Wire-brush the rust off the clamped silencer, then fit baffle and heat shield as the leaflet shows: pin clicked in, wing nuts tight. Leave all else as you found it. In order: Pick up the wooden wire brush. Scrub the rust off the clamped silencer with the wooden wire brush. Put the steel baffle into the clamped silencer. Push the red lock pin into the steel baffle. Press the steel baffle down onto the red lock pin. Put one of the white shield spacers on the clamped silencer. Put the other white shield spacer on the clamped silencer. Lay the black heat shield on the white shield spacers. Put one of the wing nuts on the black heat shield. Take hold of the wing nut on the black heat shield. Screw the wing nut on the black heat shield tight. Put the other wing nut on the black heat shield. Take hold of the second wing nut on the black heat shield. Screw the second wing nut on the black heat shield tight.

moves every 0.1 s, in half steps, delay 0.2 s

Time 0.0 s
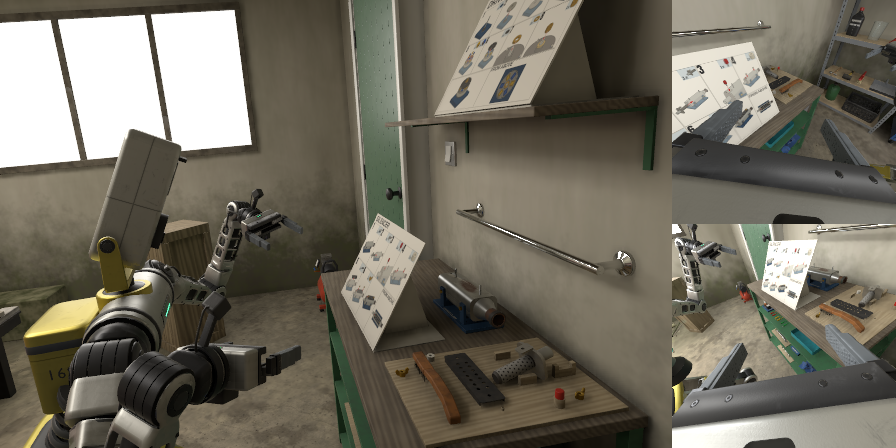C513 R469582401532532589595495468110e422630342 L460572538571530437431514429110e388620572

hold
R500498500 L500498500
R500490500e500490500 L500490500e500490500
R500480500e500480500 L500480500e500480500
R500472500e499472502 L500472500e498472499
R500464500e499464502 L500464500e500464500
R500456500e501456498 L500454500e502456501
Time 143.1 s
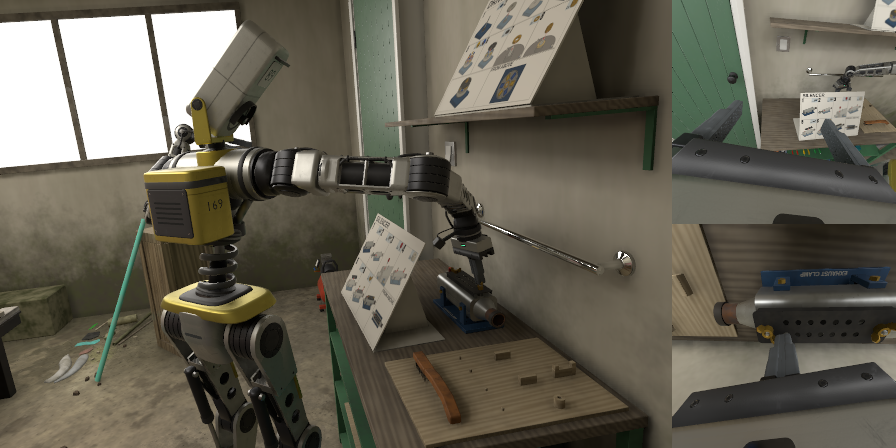C513 R591609522525597500462510592000e546528463 L422510627595530502498514401110e346557603

hold
hold
R507498485498498496500
R511498471497494494500
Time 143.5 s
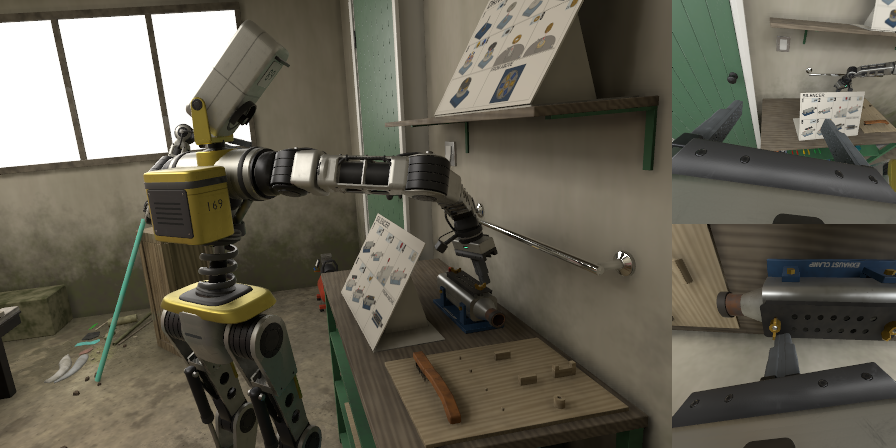C513 R592609521527596501461510591000e546528462 L422510627595530502498514401110e346557603

R504498461498492502500
R490502465497492512500
R479506470496494522500
R470506479495496529500
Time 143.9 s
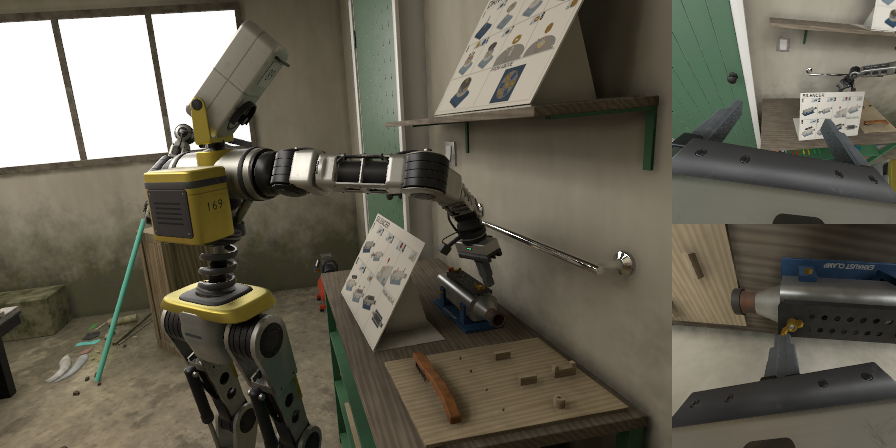C513 R593609515527596501456511589000e544526459 L422510627595530502498514401110e346557603

R463504490497496530500
R462500504499496528500
R468500517498498524500
R477500528500500516500
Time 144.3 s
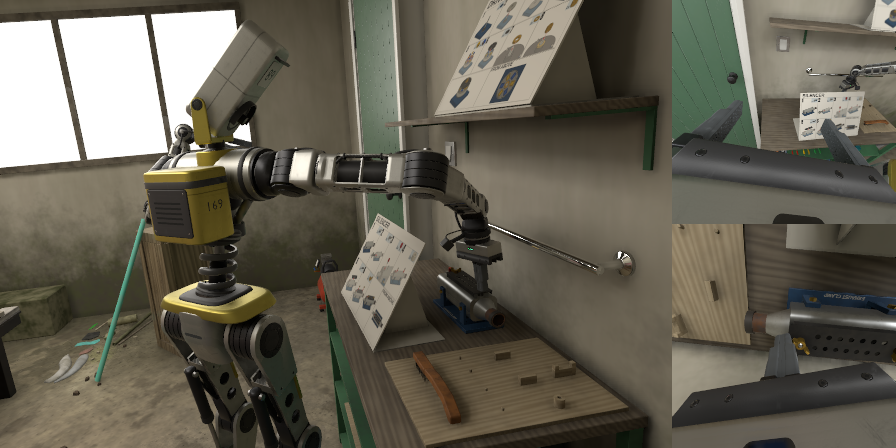C513 R585610511504600499451503587000e544526458 L422510627595530502498514401110e346557603

R483500536
R490500539502500500500
R507500533501502490500
R525500526502502480500
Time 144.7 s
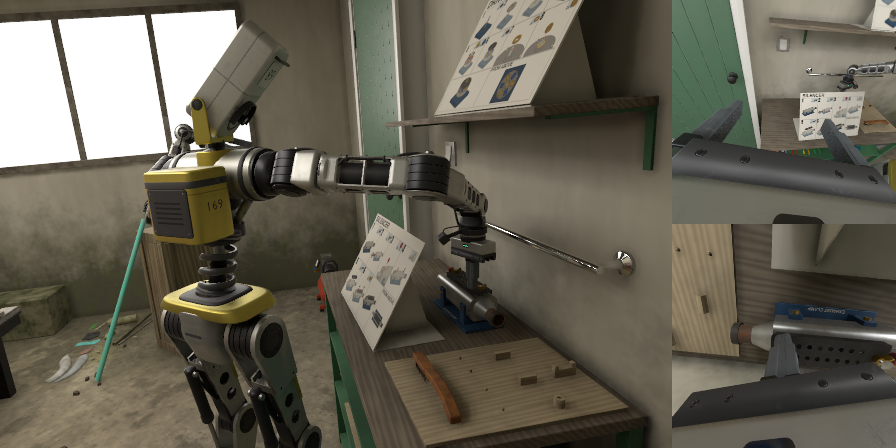C513 R582610518498600499451500587000e546528463 L422510627595530502498514401110e346557603

R534500521505502473500
R538498516505502471500
R534496499503502472500
R530496481503502474500
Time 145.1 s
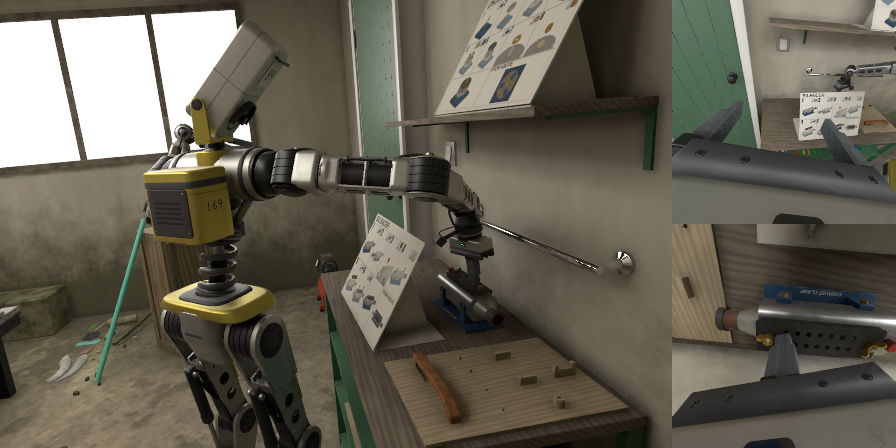C513 R588610523515599501453506588000e546529464 L422510627595530502498514401110e346557603

R527496467502502480500
R521496464501502488500
R506498463498502502500
R488502465498502516500
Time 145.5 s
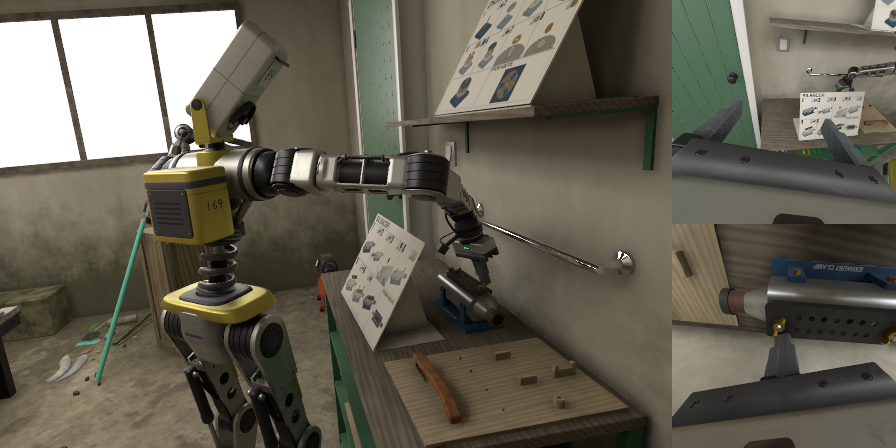C513 R593609518530595503456511589000e544527459 L422510627595530502498514401110e346557603

R477506470496502524500
R470506479497502528500
R463504490497500530500
R462500502497500528500
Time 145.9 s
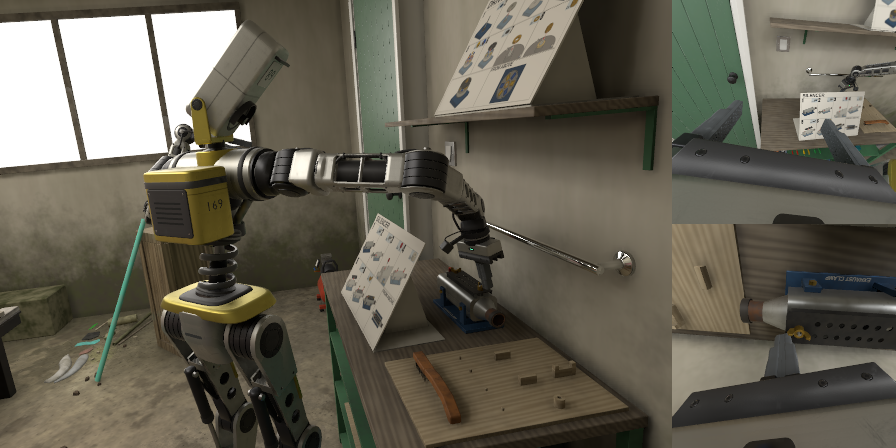C513 R589610511514599500456506590000e544526457 L422510627595530502498514401110e346557603

R468500517498500522500
R477500528500500516500
R483500536
R490500539500500498500
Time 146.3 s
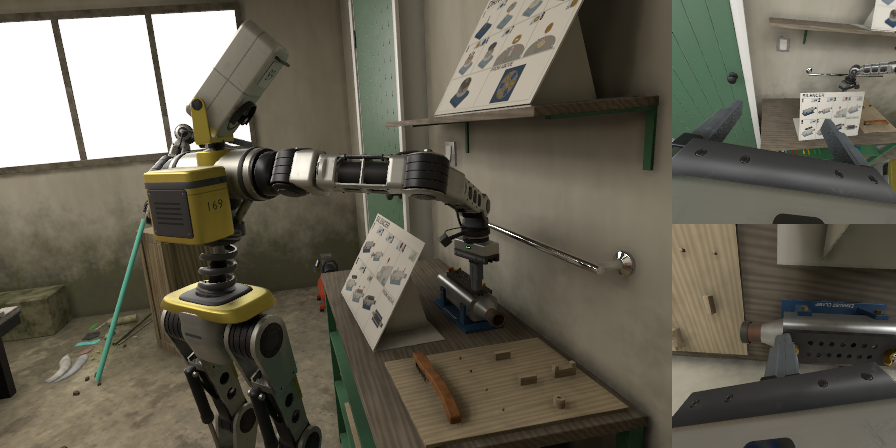C513 R583610514498600499455500590000e545527460 L422510627595530502498514401110e346557603

R509500533501500488500
R525500528504498481500
R536500521504498478500
R534496517502496476500
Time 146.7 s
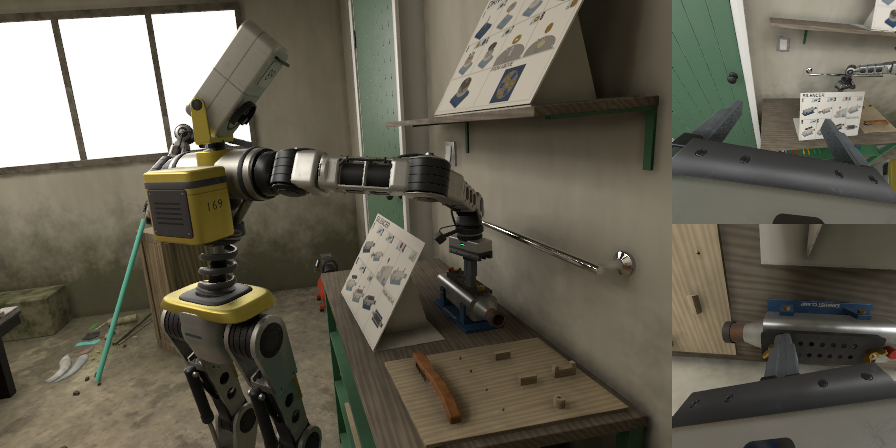C513 R583610520502600499455502589000e546529463 L422510627595530502498514401110e346557603

R517490508498496482500
R498484500495496488500
R497482490495494492500
R502486482495494494500
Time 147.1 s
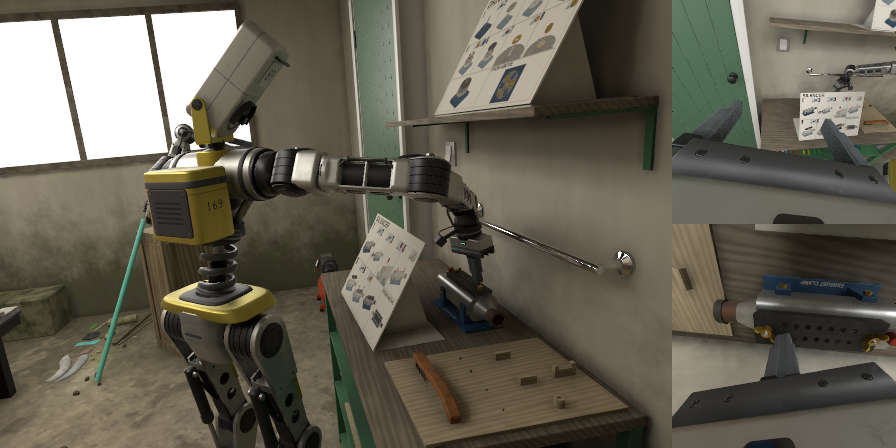C513 R588608523517598499453509588000e546529464 L422510627595530502498514401110e346557603

R501494472496494500500
R497498468499496506533
R496502478501496508500
R499504492503496508500
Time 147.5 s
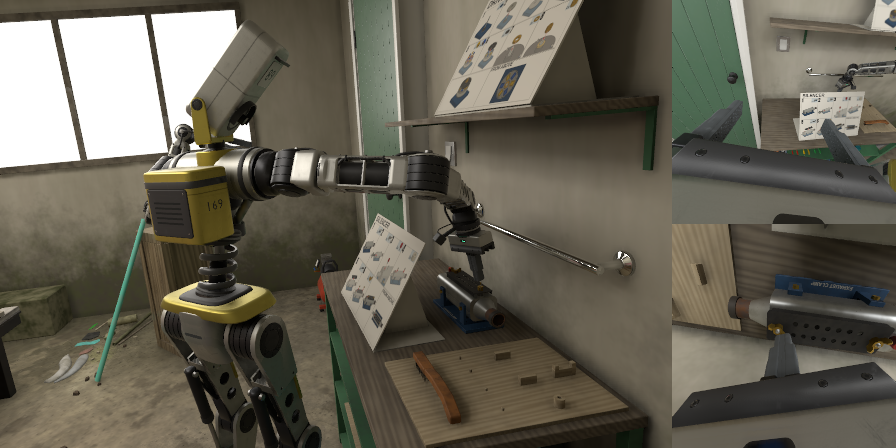C513 R588606518518598497450511586000e545527460 L422510627595530502498514401110e346557603

R500514500503498514500
R500522502504498520500
R500522500503498514500
R500514498
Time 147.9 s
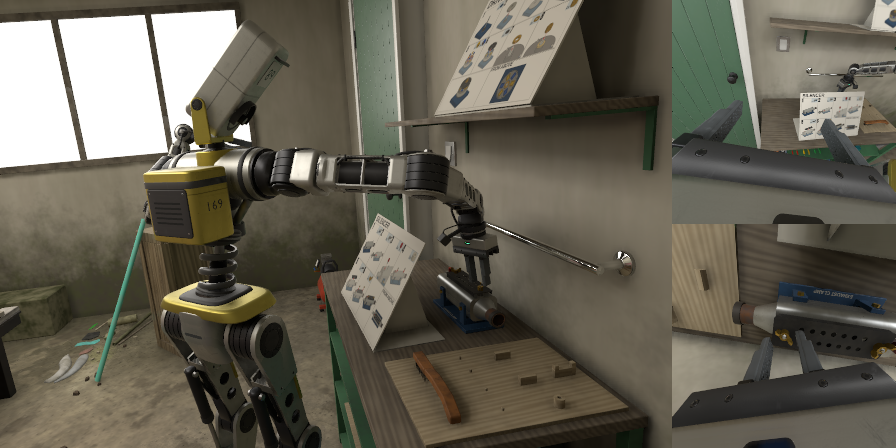C513 R588609517508600500447504585033e545528461 L422510627595530502498514401110e346557603

R500506498
R500502500
hold
R500500500500500500467
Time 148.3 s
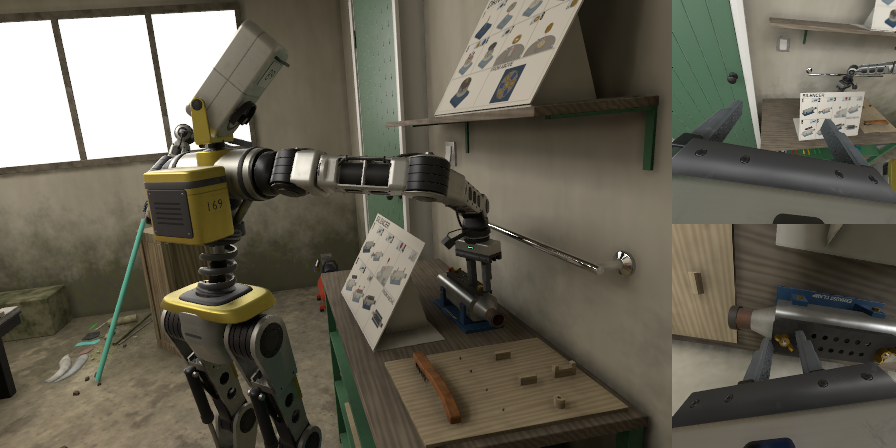C513 R588611517506600501447502584033e546528462 L422510627595530502498514401110e346557603

hold
hold
hold
hold
hold
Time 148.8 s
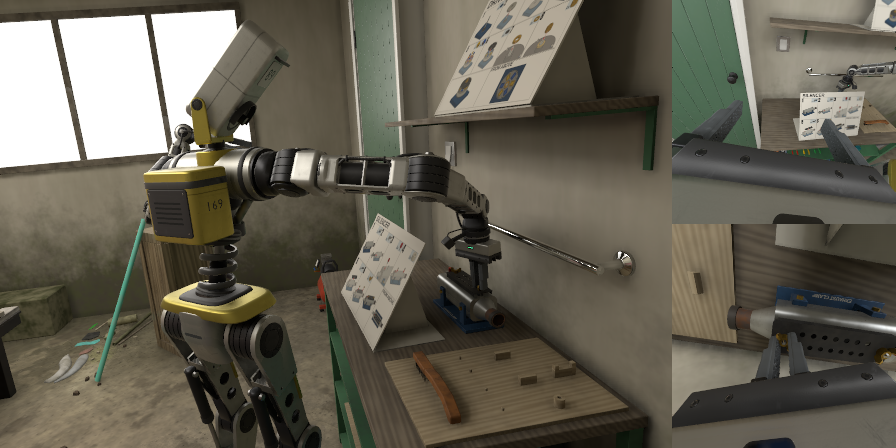C513 R588611517506600501447502584012e546528462 L422510627595530502498514401110e346557603

R500500500502544502500
R500500500504586502500
R500500500506604501500
R500500500506606499500
R500500500506606501500e502494500
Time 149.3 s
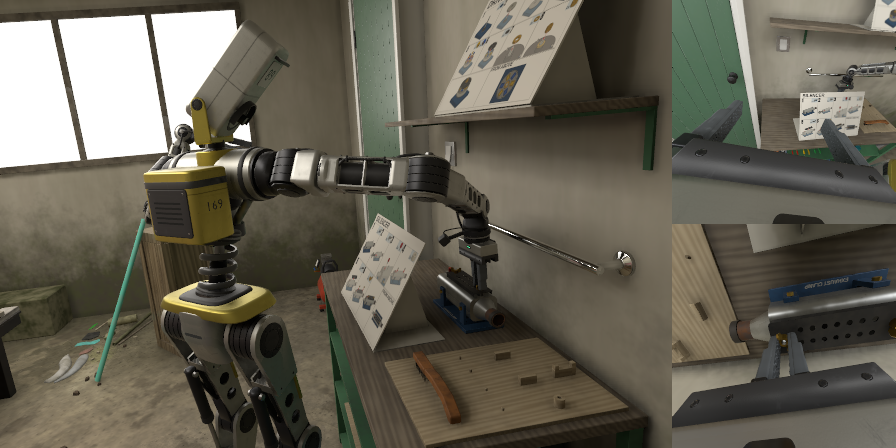C513 R588611517505600501494500600012e546529462 L422510627595530502498514401110e346557603

R500500500506604501500
R500500500506598501500
R500500500506590499500
R500500500504580500500
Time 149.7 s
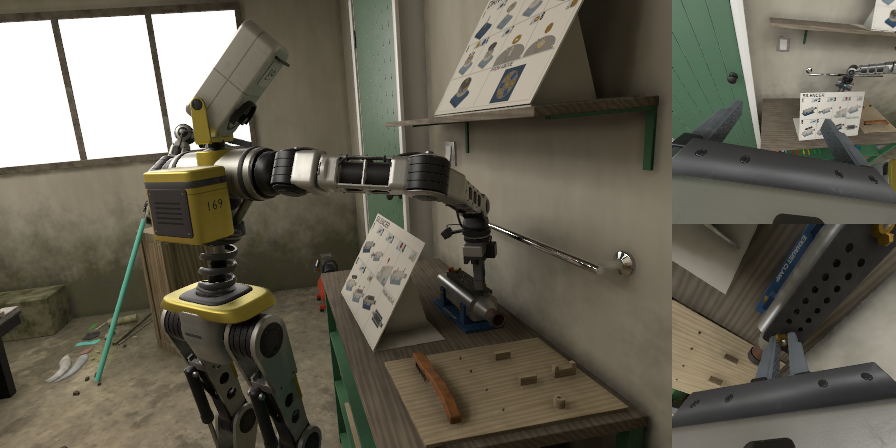C513 R588611517505600501556497583013e546528462 L422510627595530502498514401110e346557602

R500500500504570502500
R500500500504550502500
R500500500504530500500
R500500500502520500500
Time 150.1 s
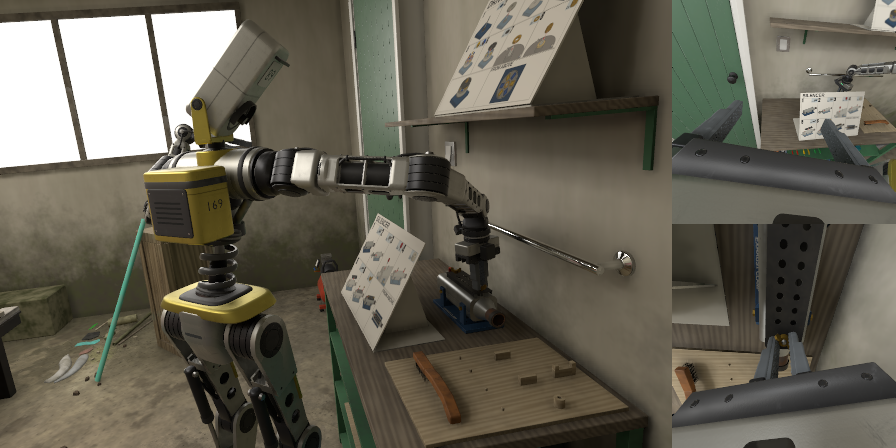C513 R588611517505600500590495543016e546528463 L422510627595530502498514401110e346557602

R500500500502520500500
R500500500502520500500
R500500500504518500500
R502500500502514500500
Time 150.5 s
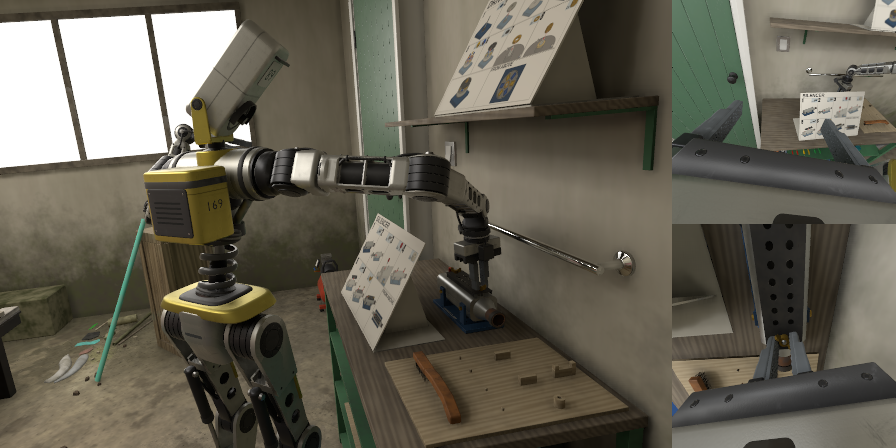C513 R587611517505600500594495534017e546528463 L422510627595530502498514401110e346557602

hold
hold
R502500500502508500531
hold
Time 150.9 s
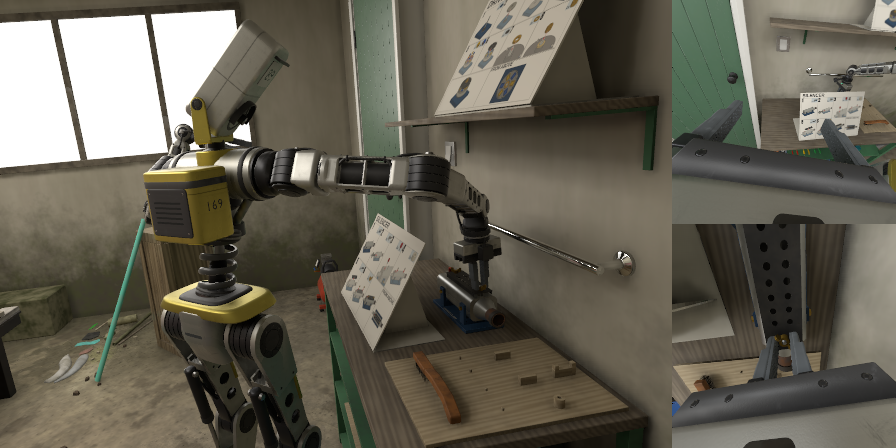C513 R587611517505600500595495531017e546528463 L422510627595530502498514401110e346557603

hold
hold
R500500496
R502500482502500500500
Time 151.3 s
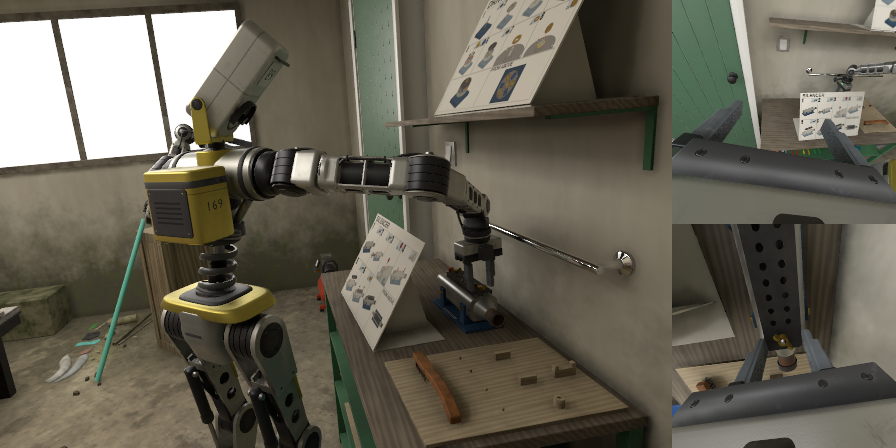C513 R588611517505600500596495528048e546528463 L422510627595530502498514401110e346557603

R503498468506500499500
R493496454514502503500
R483494445523502506532
R474486442529506509500
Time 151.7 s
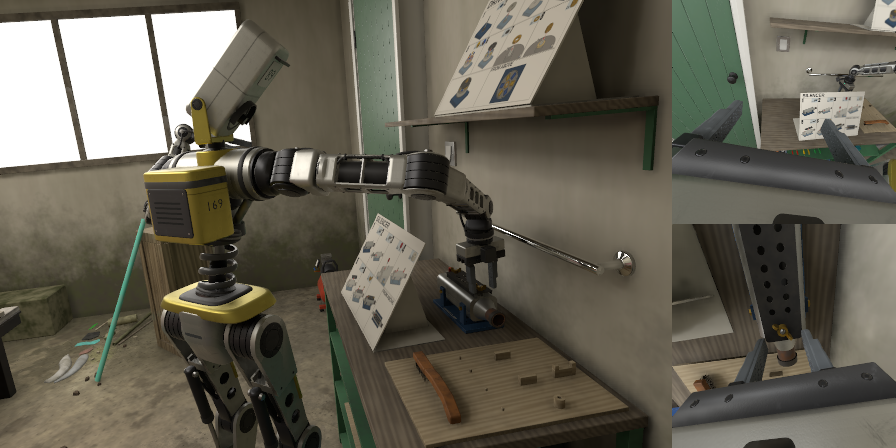C513 R587610511505600506596494527048e543525457 L422510627595530502498514401110e346557602

R468476443533510511540e455464430
R462470445533514511530
R458464446533518509500
R460460446533520509500
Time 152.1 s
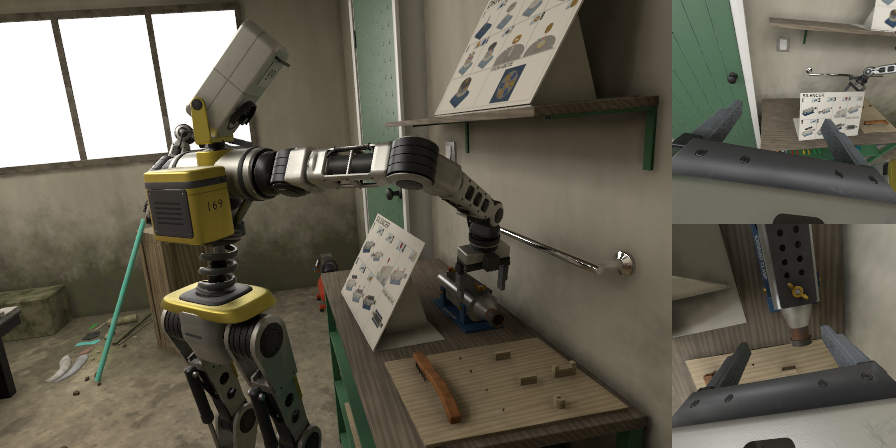C513 R581606498499596528598495519110e534517442 L422510627595530502498514401110e346557603

R463458447531520509500
R467458449529520507500
R471460455527522505500
R476466462520520504500e432506459
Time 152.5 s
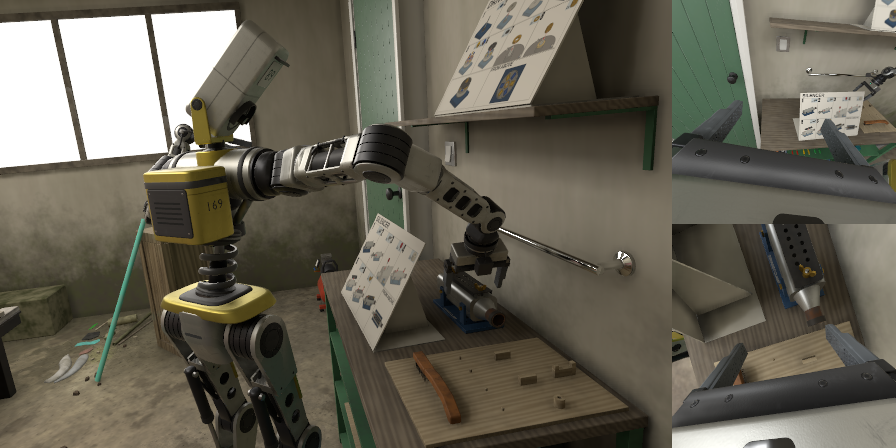C513 R573597487501587550600498502110e518512429 L422510627595530502498514401110e346557603

R483470470516518502500e441506468
R487474475512518501500
R490476481508518499500
R495486490
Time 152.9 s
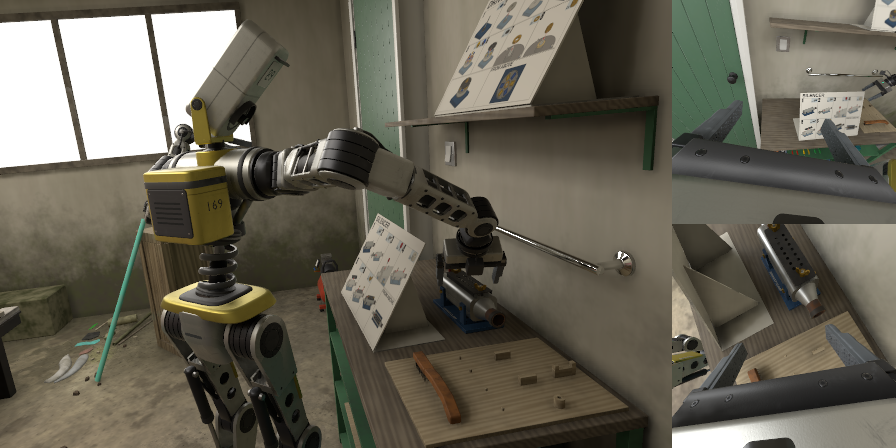C513 R569590479508579560599500487110e505513422 L422510627595530502498514401110e346557602

R500496496502502500500
hold
R500500500500500500500
hold
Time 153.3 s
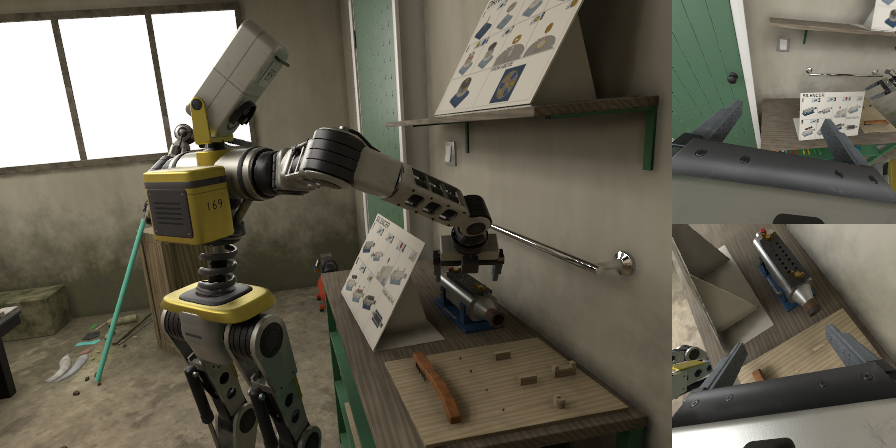C513 R568588478511578562599500483110e502512421 L422510627595530502498514401110e346557602

hold
hold
hold
hold
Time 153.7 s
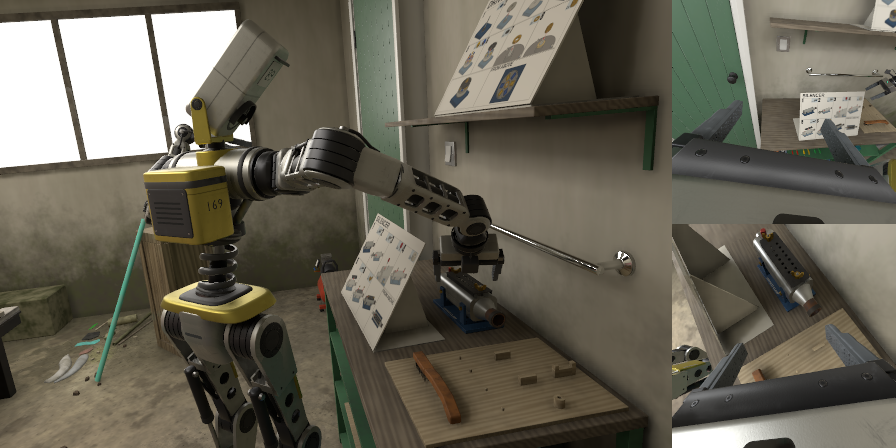C513 R568588478511578561599500483110e502512421 L422510627595530502498514401110e346557602

hold
hold
hold
hold
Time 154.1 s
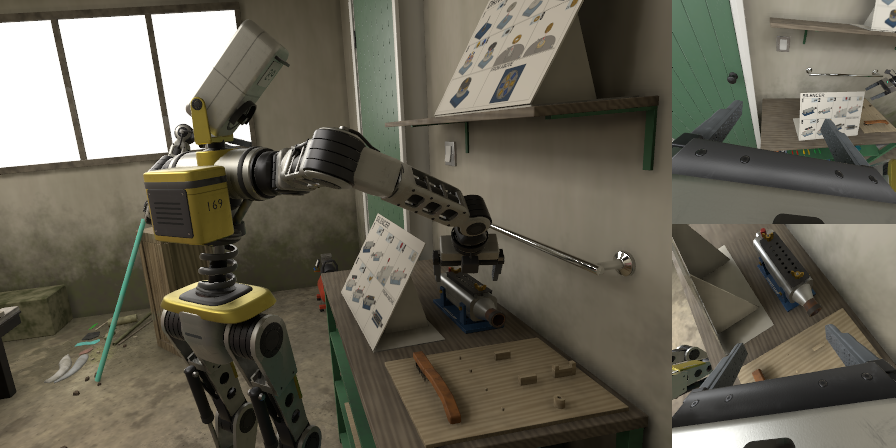C513 R568588478511578561599500483110e502512421 L422510627595530502498514401110e346557602

hold
hold
hold
hold
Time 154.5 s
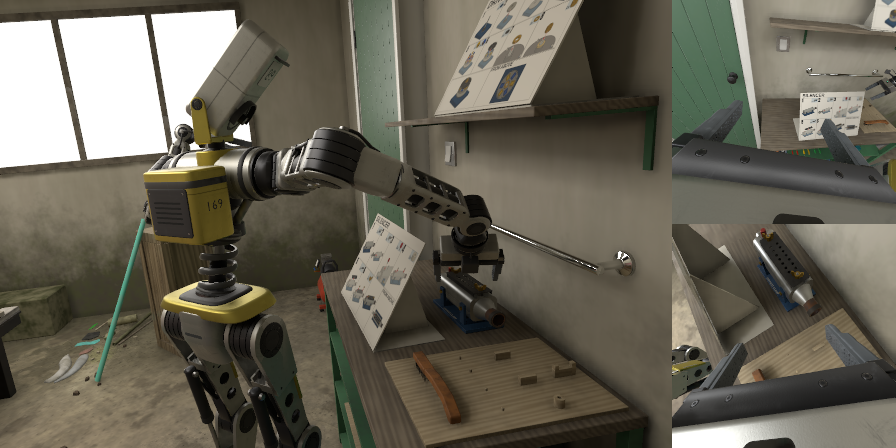C513 R568588478511578561599500483110e502512421 L422510627595530502498514401110e346557602

done
